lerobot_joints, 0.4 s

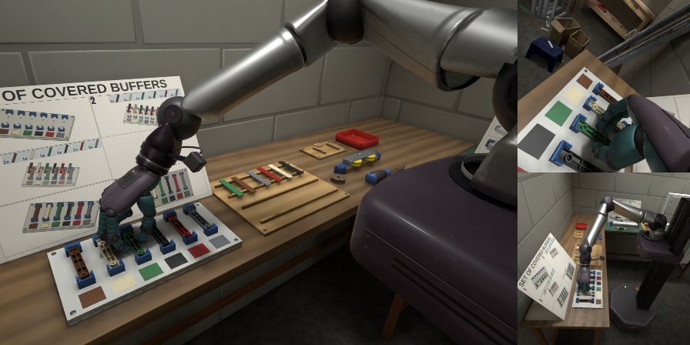R joints 9 80 57 88 -45 28 -51, 460 341 21, 0 0 -100, -15 99 0, 18, tips 15 30 124, 24 63 125, 6 63 125, -10 43 56, -22 42 51. Torso joints 749. Base. Camera -33 405 398, 74 -50 -45, -53 -85 6
{"j1.pos": 9.0, "j2.pos": 80.4, "j3.pos": 57.4, "j4.pos": 88.2, "j5.pos": -44.5, "j6.pos": 28.1, "j7.pos": -50.8, "grip.pos": 18, "thumb_x.pos": 14.8, "thumb_y.pos": 30.4, "thumb_z.pos": 123.7, "index_x.pos": 23.9, "index_y.pos": 63.3, "index_z.pos": 124.8, "middle_x.pos": 6.3, "middle_y.pos": 62.9, "middle_z.pos": 124.9, "ring_x.pos": -10.3, "ring_y.pos": 42.9, "ring_z.pos": 56.2, "little_x.pos": -21.9, "little_y.pos": 41.7, "little_z.pos": 51.1, "t1.pos": 748.6, "forward.pos": 0.0, "left.pos": 0.0, "turn_left.pos": 0.0}

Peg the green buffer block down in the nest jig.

{"j1.pos": 11.6, "j2.pos": 77.9, "j3.pos": 59.2, "j4.pos": 90.1, "j5.pos": -43.3, "j6.pos": 29.8, "j7.pos": -51.1, "grip.pos": 16, "thumb_x.pos": 15.7, "thumb_y.pos": 35.0, "thumb_z.pos": 122.7, "index_x.pos": 23.4, "index_y.pos": 62.9, "index_z.pos": 124.4, "middle_x.pos": 6.3, "middle_y.pos": 61.1, "middle_z.pos": 123.9, "ring_x.pos": -10.3, "ring_y.pos": 40.4, "ring_z.pos": 65.3, "little_x.pos": -20.9, "little_y.pos": 39.2, "little_z.pos": 58.6, "t1.pos": 748.6, "forward.pos": 0.2, "left.pos": 0.0, "turn_left.pos": 0.0}
